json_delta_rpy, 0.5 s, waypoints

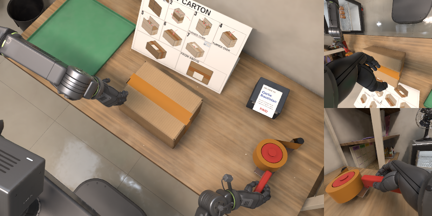R 505 -444 92, 79 -1 -61, 10 -98 15, 17, tips 12 34 104, 17 65 105, 3 63 105, -10 61 102, -24 62 91. L 440 100 265, 69 30 -65, 21 79 58, 43, tips 13 -12 104, 18 -67 105, 3 -67 105, -11 -67 102, -23 -69 92. Base. Camera 192 -275 1182, 29 21 -93, 59 -81 0

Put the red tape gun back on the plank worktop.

{"right": {"position": {"x": -5.3, "y": -7.3, "z": -50.9}, "rotation": {"roll": 2.1, "pitch": 3.0, "yaw": -1.8}, "grip": 0.02, "thumb": {"thumb_x": 5.1, "thumb_y": 23.0, "thumb_z": -12.1}, "index": {"index_x": 0.8, "index_y": -10.2, "index_z": -1.5}, "middle": {"middle_x": 0.0, "middle_y": -6.0, "middle_z": -1.5}, "ring": {"ring_x": 0.0, "ring_y": -5.0, "ring_z": -1.0}, "little": {"little_x": 0.2, "little_y": -0.2, "little_z": 0.0}}, "left": {"position": {"x": -0.5, "y": 0.6, "z": 0.4}, "thumb": {"thumb_x": 0.2, "thumb_y": 0.2, "thumb_z": 0.3}, "index": {"index_x": 0.3, "index_y": -0.2, "index_z": -0.3}, "middle": {"middle_x": 0.1, "middle_y": -0.3, "middle_z": -0.2}, "ring": {"ring_x": 0.1, "ring_y": 0.2, "ring_z": -0.1}, "little": {"little_x": 0.4, "little_y": 0.8, "little_z": -0.6}}}
